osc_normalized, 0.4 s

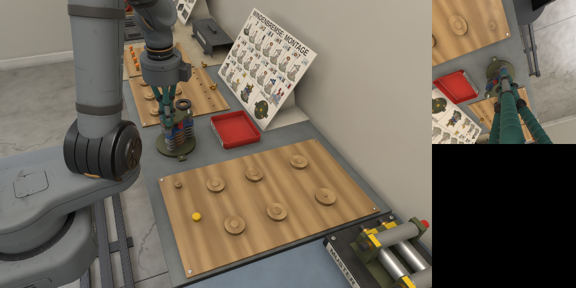R 376 271 1006, 0 0 -100, -93 -38 0, 2. Base. Camera 254 -408 1549, 27 68 -68, 93 -36 1

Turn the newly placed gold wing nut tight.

[-0.091, 0.155, -0.061, 0.003, 0.003, 0.212, 1.00, 0.000, 0.000, 0.000]
